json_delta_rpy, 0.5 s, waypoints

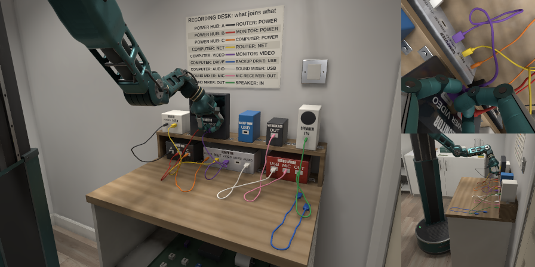R 369 522 165, 16 21 -96, -99 9 -14, 16, tips 0 -18 139, -9 -5 122, -17 10 140. Base. Camera 261 -478 430, 8 96 -26, 100 -8 -2

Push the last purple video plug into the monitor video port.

{"arm": {"position": {"x": 5.9, "y": 7.7, "z": 4.0}, "rotation": {"roll": 1.4, "pitch": -1.3, "yaw": 0.0}, "grip": 0.01, "thumb": {"thumb_x": 0.0, "thumb_y": 24.9, "thumb_z": -21.9}, "index": {"index_x": -1.4, "index_y": -0.2, "index_z": -2.3}, "middle": {"middle_x": 32.0, "middle_y": -19.0, "middle_z": -34.2}}}
